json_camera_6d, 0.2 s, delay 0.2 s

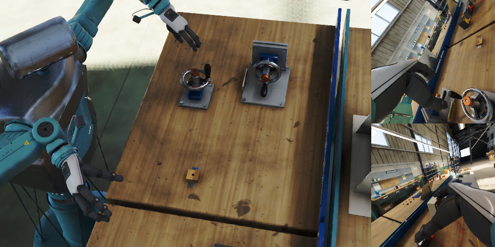R -170 169 1290, 88 45 19, -15 62 -77, 96, tips 15 -12 123, 21 106 124, 4 106 125. L 8 -275 1891, 44 60 67, -60 -36 71, 70, tips 15 -4 125, 24 -89 126, 6 -89 126. Base. Camera 1507, -7 -66 -75
{"right": {"position": [-0.170, 0.169, 1.290], "rotation": [0.459, -0.645, -0.611, -0.153, 0.620, -0.769], "gripper": 0.096, "thumb": [0.015, -0.012, 0.123], "index": [0.021, 0.106, 0.124], "middle": [0.004, 0.106, 0.125]}, "left": {"position": [0.008, -0.275, 1.891], "rotation": [-0.665, 0.719, -0.203, -0.605, -0.359, 0.711], "gripper": 0.070, "thumb": [0.015, -0.004, 0.125], "index": [0.024, -0.089, 0.126], "middle": [0.006, -0.089, 0.126]}, "base": [0.000, 0.000, 0.000]}

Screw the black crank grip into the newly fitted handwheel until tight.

{"done": true}
